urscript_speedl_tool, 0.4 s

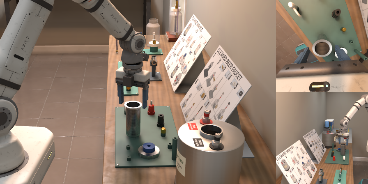R -14 618 1307, 1 100 0, 91 -1 -41, 81. Camera 1556, 0 40 91, 100 -1 0

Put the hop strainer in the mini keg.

speedl(in_tool([0.000, 0.000, 0.000, 0.00, 0.00, 0.00]), a=5)
rq_move(124)
